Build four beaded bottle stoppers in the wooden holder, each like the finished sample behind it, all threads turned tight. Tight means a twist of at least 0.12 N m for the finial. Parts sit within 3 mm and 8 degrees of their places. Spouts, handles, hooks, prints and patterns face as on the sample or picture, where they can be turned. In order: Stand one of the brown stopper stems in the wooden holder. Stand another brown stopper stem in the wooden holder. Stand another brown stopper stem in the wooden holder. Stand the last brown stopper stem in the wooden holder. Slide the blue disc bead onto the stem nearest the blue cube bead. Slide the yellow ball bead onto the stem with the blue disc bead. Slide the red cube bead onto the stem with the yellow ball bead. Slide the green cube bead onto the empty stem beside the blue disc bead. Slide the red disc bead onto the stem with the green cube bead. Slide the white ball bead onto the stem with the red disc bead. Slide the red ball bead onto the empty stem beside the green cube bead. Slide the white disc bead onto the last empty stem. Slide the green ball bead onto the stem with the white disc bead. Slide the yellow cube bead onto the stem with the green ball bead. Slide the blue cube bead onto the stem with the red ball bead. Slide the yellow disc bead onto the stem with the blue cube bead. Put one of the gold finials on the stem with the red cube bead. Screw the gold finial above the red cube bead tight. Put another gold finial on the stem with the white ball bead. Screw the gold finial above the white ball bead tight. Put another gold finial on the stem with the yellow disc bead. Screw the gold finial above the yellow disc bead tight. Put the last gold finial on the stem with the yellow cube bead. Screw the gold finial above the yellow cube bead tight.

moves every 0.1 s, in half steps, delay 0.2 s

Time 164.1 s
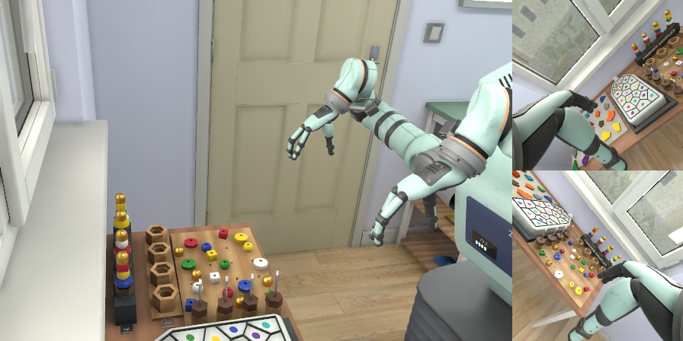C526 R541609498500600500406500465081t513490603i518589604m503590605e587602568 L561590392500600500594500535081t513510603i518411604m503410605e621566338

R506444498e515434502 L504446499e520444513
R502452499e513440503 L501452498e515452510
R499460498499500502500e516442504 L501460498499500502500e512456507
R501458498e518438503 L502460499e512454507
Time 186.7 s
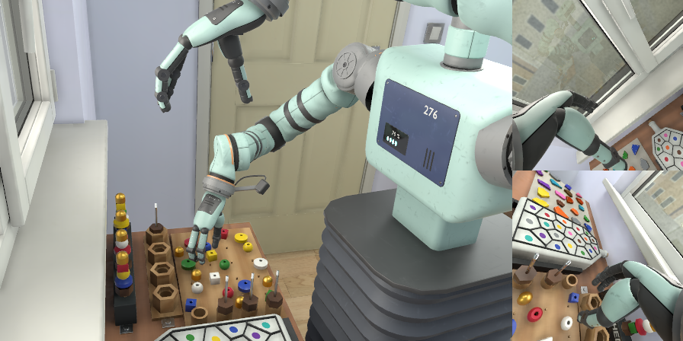C526 R488642439500600501453501412044t513511605i520567605m506567605e518613530 L488543382500600500593500537081t513510603i518411604m503410605e565509339

R530496460500492500500
R517498481
hold
hold
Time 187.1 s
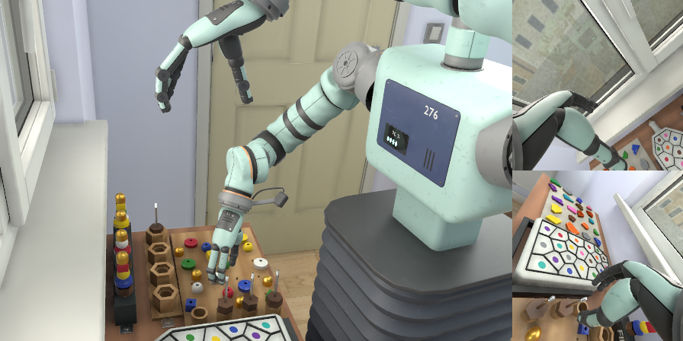C526 R496642427500600501459501409044t513511605i520567605m506567605e517617518 L488543381500600500593500537081t513510603i518411604m503410605e565509339

hold
hold
hold
R502514501t500502500i500498500m500498500
R503532503t500504500
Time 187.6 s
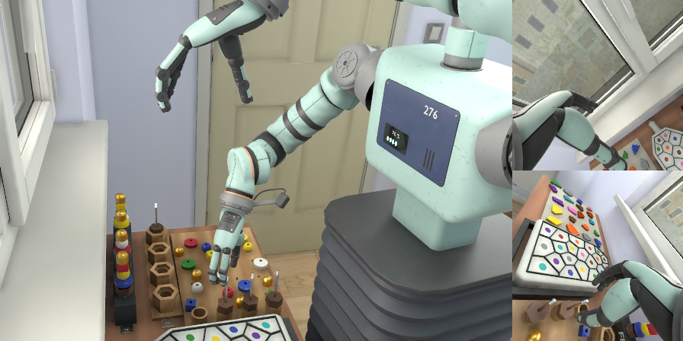C526 R497642426500600500459500409044t513511605i520567605m506567605e518618517 L488543382500600500593500537081t513510603i518411604m503410605e565509339

R502542501t500502500
R502548501t500504500i500498500m500498500
R502552501t500500499i500499500m499500500
R502552499m500501500
